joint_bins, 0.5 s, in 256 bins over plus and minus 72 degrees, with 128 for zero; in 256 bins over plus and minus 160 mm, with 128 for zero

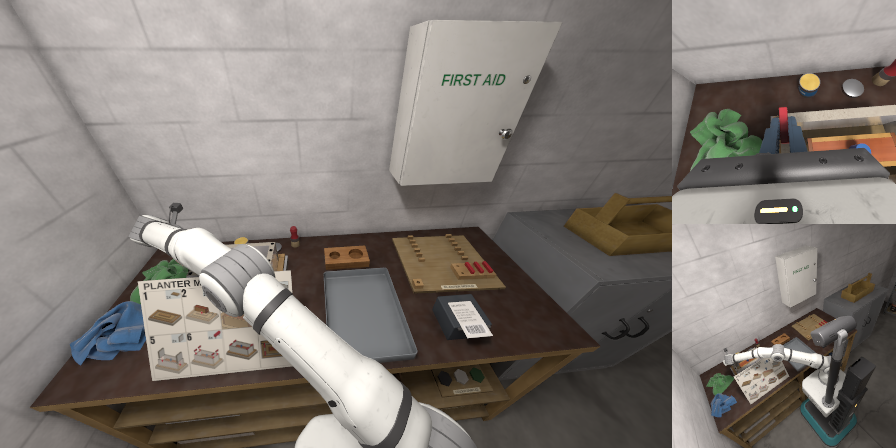R joints -52 59 44 -40 55 69, 657 579 184, 67 0 -74, 1 -100 0, 12. Torso joints 477. Base. Head -5 36. Camera 11 143 704, 81 -7 -59, -9 -100 0

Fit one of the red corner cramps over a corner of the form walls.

128 130 131 125 125 133 0 128 128 128 128 128 128
